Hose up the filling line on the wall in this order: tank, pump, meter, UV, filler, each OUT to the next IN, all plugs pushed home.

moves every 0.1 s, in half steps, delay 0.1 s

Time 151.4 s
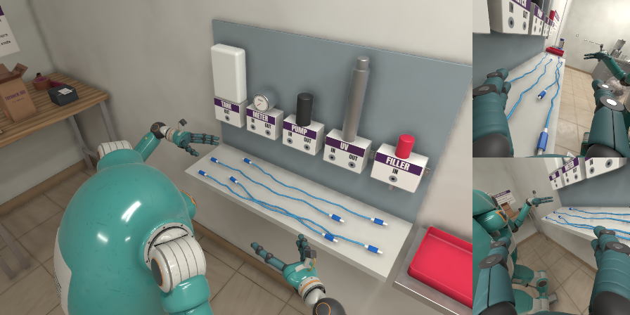C538 R519694394462510592590530533126t500425646i512574647m488574647e481723309 L460695515587507451454478414126t500575645i512426647m488426647e361728499

hold
B500499501
B501496503
B502491507
B503487511
B504482514
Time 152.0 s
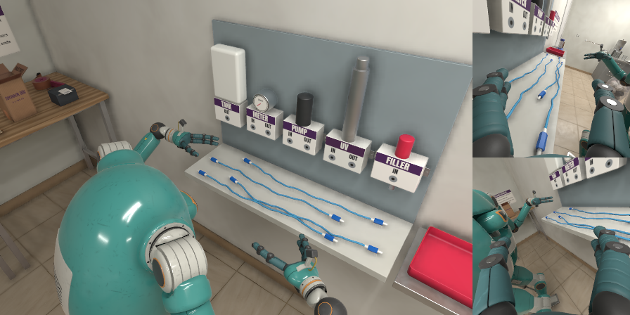C538 R520694394462510592589530534126t500425646i512574647m488574647e484723308 L459695515588507452455478414126t500575645i512426647m488426647e362728497

B505479517
B506475520
B507472522
B508470524
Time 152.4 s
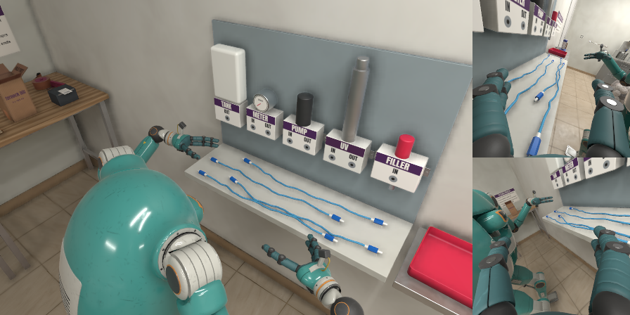C538 R527694392457510590587530539126t500425646i512574647m488574647e495723305 L460695510590507457459478411126t500575645i512426647m488426647e364728488

B508468526
B509465528
B509464529
B509464530
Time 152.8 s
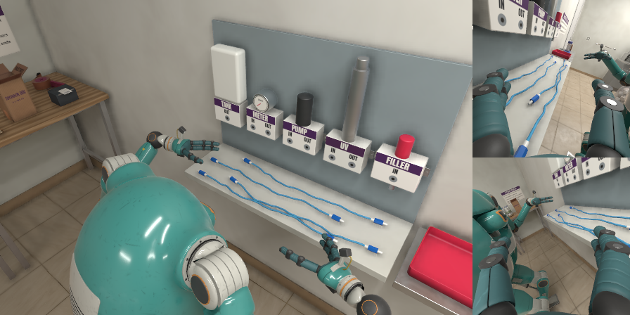C538 R538694391450510586584530546126t500425646i512574647m488574647e514723302 L463695503593507464466478408126t500575645i512426647m488426647e368728474

B510463530
B510463529
B509464529
B509465529
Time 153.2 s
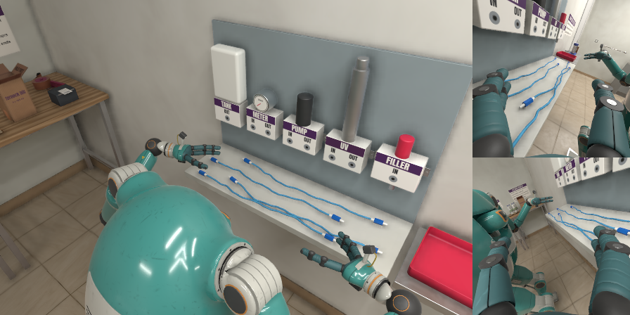C538 R552694391442510581579530553126t500425646i512574647m488574647e535723300 L466695496596507473475478406126t500575645i512426647m488426647e374728458

B508467527
B508469525
B507471523
B506474521
